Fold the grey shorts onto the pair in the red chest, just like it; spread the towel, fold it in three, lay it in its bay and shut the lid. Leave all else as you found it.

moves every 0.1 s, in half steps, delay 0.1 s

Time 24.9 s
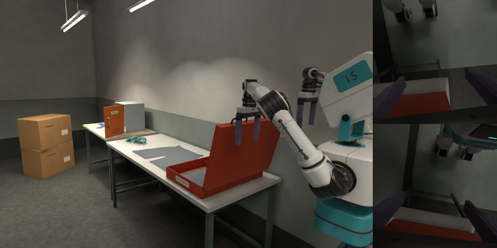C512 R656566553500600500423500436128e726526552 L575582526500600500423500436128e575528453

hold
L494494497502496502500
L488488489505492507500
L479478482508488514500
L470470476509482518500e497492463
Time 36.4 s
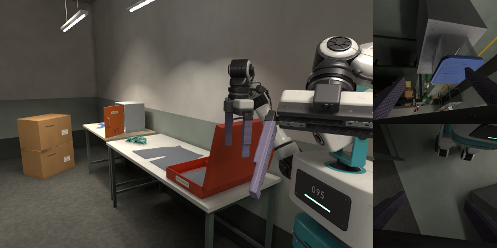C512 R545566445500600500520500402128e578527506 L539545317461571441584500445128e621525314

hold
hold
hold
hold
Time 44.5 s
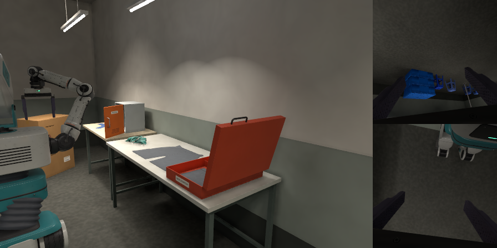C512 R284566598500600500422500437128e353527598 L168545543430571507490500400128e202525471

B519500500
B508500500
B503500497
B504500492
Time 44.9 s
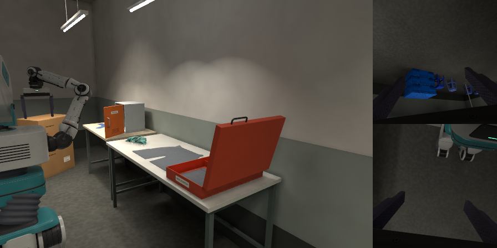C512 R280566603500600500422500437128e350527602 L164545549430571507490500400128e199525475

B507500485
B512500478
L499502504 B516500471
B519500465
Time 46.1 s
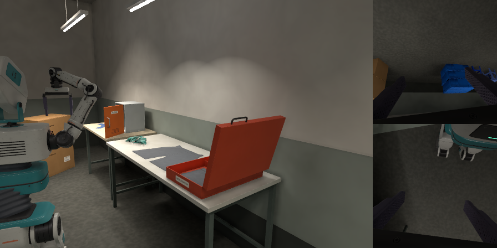C512 R303566627500600500404500471128e368527599 L175545620437571533453500412128e179525544

B538497425
R502500498 B540497422
B541497420
B542497419
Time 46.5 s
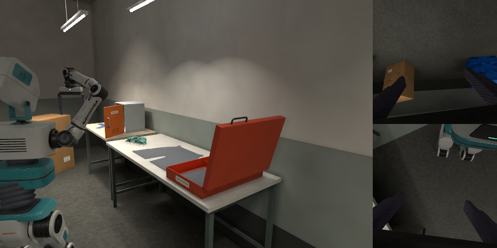C512 R321566637500600500400500495128e378527594 L195545661447571547434500425128e181525587

B542497418
B542497418
B541497418
B541497419
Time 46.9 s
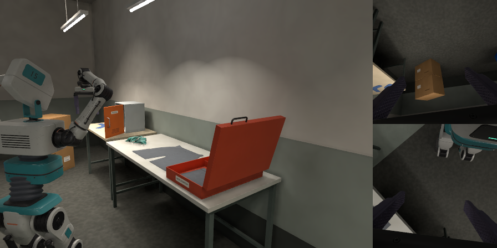C512 R342566643500600500402500520128e386527587 L226545698461571559417500445128e194525629

B541497421
B540497423
B538497425
B536497428
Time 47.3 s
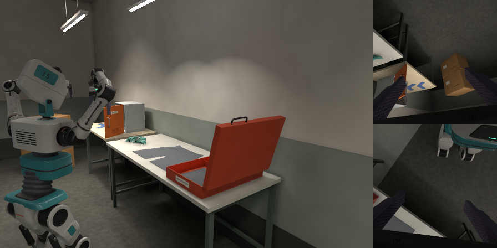C512 R363566643500600500410500544128e393527578 L265545725476571566406499467128e216525666

B535498432
B533498436
B531499440
B528499445
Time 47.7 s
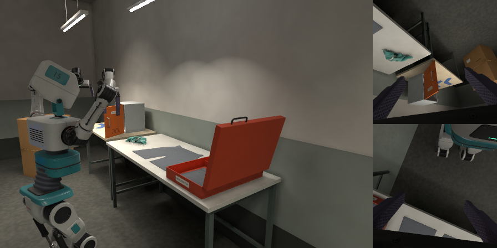C512 R381566639500600500421500561128e396527569 L301545739490571570401499487128e241525691

B525499450
B522499456
R500500500 B520499462
B517499468
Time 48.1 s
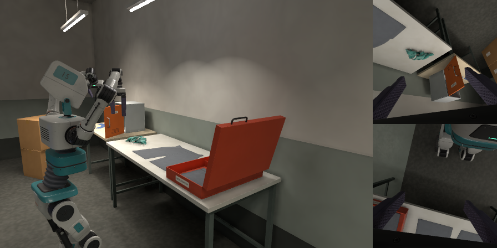C512 R393566633500600500431500572128e397527563 L329545745501571571400499502128e261525706

L498500502 B514500473
B510500480
B506500487
R498500502 L496498499 B503500494
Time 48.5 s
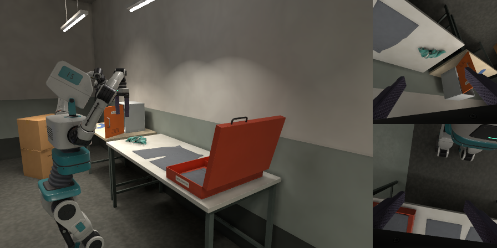C512 R398566630500600500437500577128e397527560 L343545747506571570400499510128e270525711

hold
hold
hold
hold
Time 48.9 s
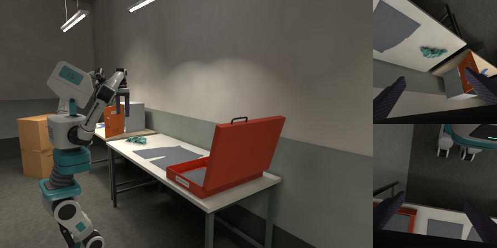C512 R399566630500600500437500578128e397527561 L344545746507571570401500510128e270525712

R504500499 L502500498
R521500498502500498500 L513500496498506502500
R542500496503502496500 L526498493493514503500
R566502495503504493500 L541498488491520506500
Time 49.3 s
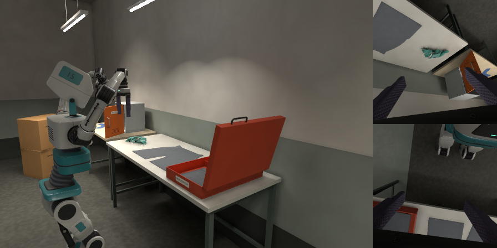C512 R403566630501600501438500578128e399528560 L347545746510572568401499515128e272525712

R583502494506504491500e514514489 L550498483489524506500
R587502492508504491500e514514489 L552498482487524506500
R587502492506504489500e516516491 L550498481486526508500
R589502493506504489500e518516493 L552498482488526508500
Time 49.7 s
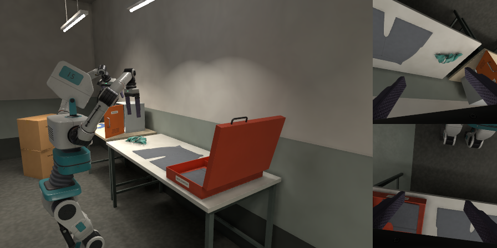C512 R422567628508599506440500580128e403531558 L358544742517579558406496534128e280525712

R587500492506504491500e515514495 L552496482489526506500
R587500490506504489500e515514499 L552496482489526506500
R587502492506504489500e515514499 L550496481489526506500
R587502492506504489500e514512503 L550498481487526506500
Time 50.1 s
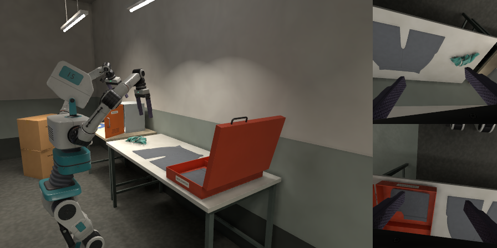C512 R442567627515598510442500582128e406535558 L370544737524586546415495553128e290525711

R587502492506504489500e513512505 L550498481487524506500
R589500493508504489500e513512507 L550496481489524506500
R589500493506504489500 L550494481489526506500
R587500492506504489500 L549496481489526506500
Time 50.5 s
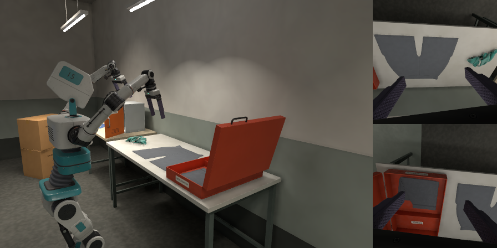C512 R462567625523596515445500583128e410537560 L381543733527591532427497569128e303527708

R583500494506504491500 L548498483489524506500
R569500493506502491500 L540496485491520504500
R550500495503502493500 L529498489495514503500
R525498499 L511498494498506502500
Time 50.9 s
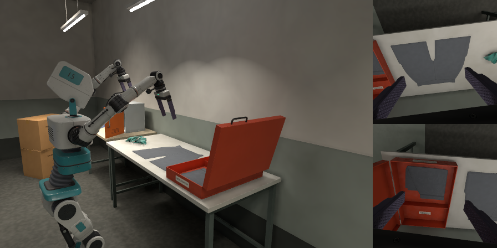C512 R477567623528594518447500585128e413540564 L390542730527594521439500580128e319530700

hold
hold
hold
R500500498
